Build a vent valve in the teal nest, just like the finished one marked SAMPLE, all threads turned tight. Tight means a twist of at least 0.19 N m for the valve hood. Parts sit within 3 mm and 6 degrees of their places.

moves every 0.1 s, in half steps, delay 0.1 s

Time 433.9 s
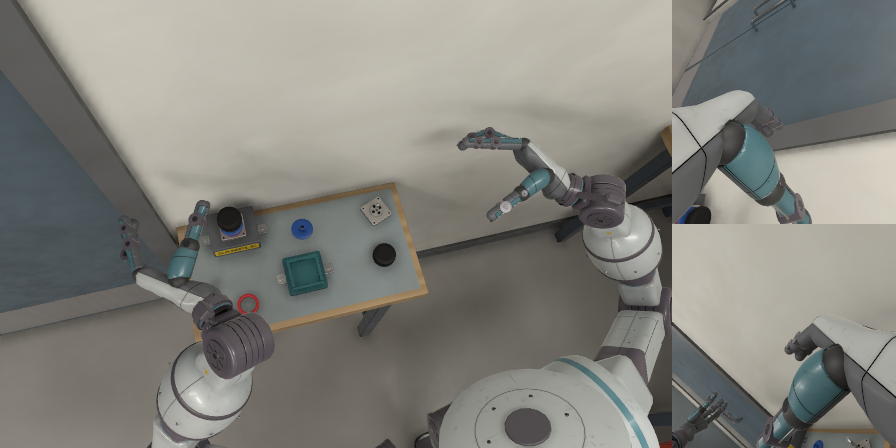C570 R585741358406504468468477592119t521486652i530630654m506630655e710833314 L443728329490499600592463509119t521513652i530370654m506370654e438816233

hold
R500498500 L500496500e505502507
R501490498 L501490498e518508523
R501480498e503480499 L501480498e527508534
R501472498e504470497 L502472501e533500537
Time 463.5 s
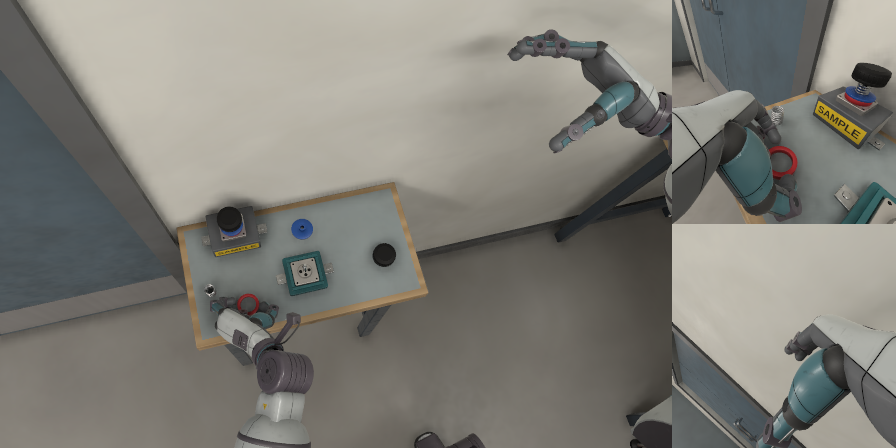C570 R585670358406504467467477592119t521486652i530630654m506630655e711758308 L470822313509579560599500486032t524478637i524406638m509446593e482788162

Lt500496499i501504499
Li500504500
Li500505500
Lt500501500i500503500
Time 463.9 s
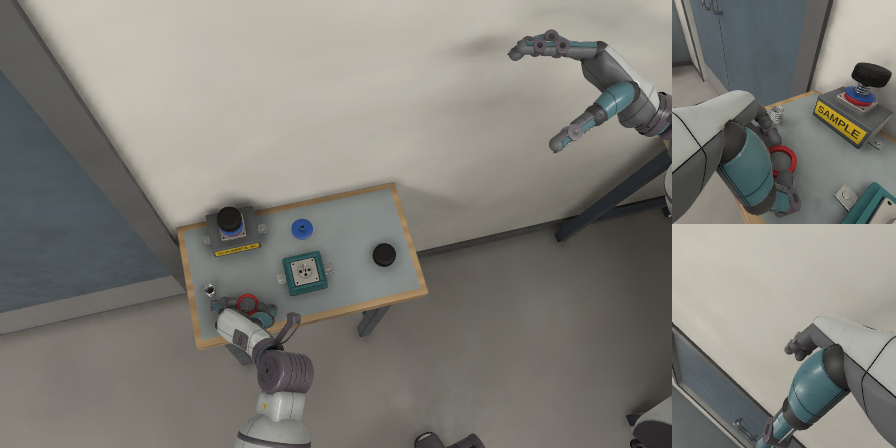C570 R585670358406504467468477592119t521486652i530630654m506630655e711758308 L470822314509579560599500486024t524473634i525411635m509446593e482788162

Lt501498499i501504499m500500498
Lt501496498i501504498m500501496
hold
Lm500500496
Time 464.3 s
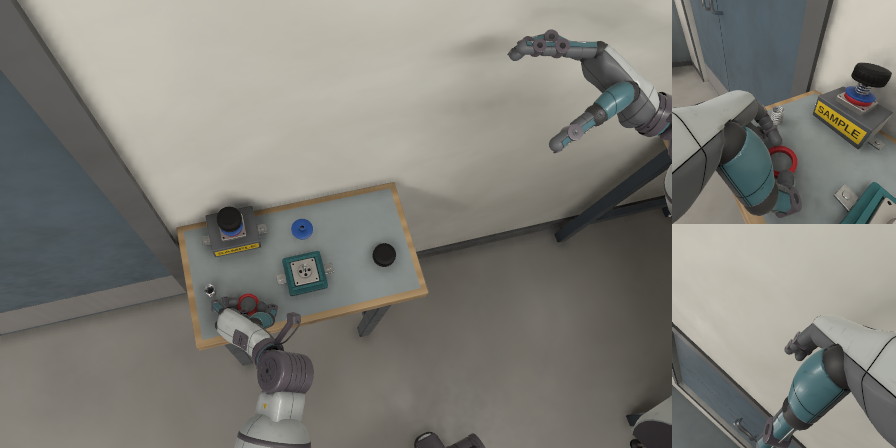C570 R585670358406504467468477592119t521486652i530630654m506630655e711758308 L470822313509579560599500486024t525474634i525412636m509446590e482788162

Lt499498499i500504499m500500496
hold
L502498501m500499497
L507486504
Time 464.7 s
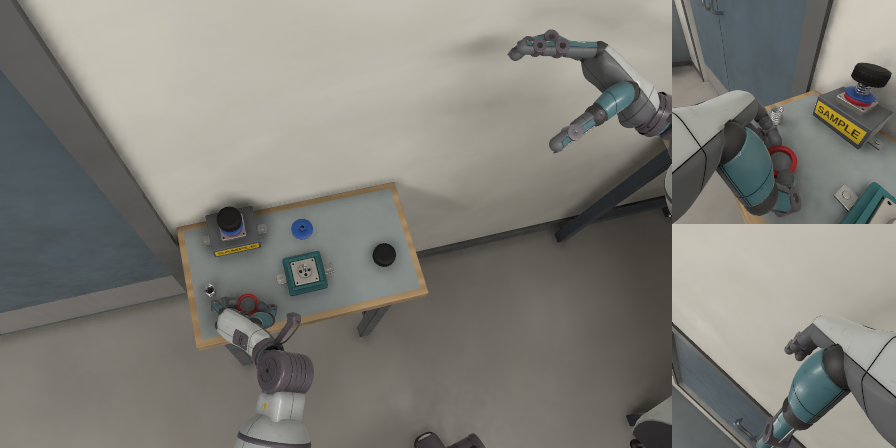C570 R585670358406504467468477592119t521486652i530630654m506630655e711758308 L470822313509579560599500486024t524473634i525412636m509447586e482788162

L517470511500502500500
L532454521500514500500
L546446528500528500500e464476517
L550446533500536500500e451466517
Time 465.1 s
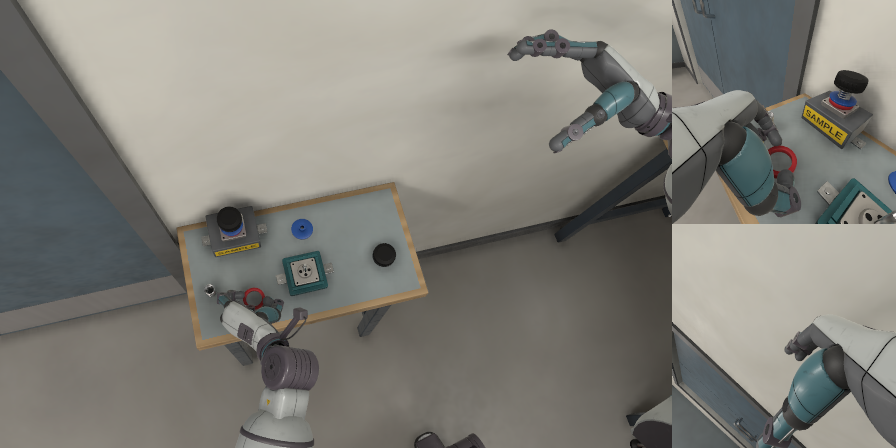C570 R585670358406504467468477592119t521486652i530630654m506630655e711758308 L477813317514579559597501476024t524473634i525412636m509445584e479786165

L550454530501540498500
L550460530499540497500t500498499i501506498
L550460533501540498500t500497499m500500499
L556460536500540500500m500500497
